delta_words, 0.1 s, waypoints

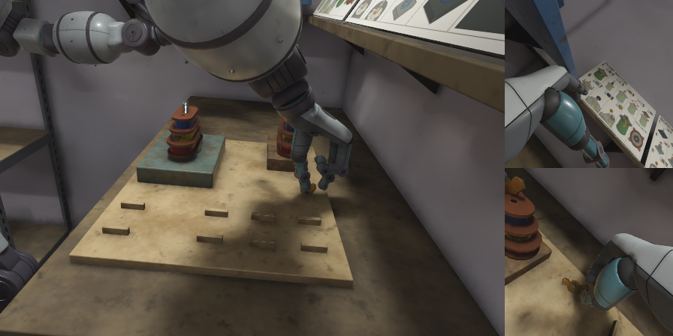R 144 301 584, 0 100 0, 96 0 26, 6, tips 22 39 153, 24 77 155, 8 54 93. L -74 29 921, 70 -8 -71, -65 34 -68, 119, tips 21 13 152, 30 -130 154, 6 -130 154. Camera 350, 3 43 90, 100 -7 0

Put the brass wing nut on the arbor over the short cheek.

R down 6 cw 1 open 1t500500500i500500500m500500500 L up 1
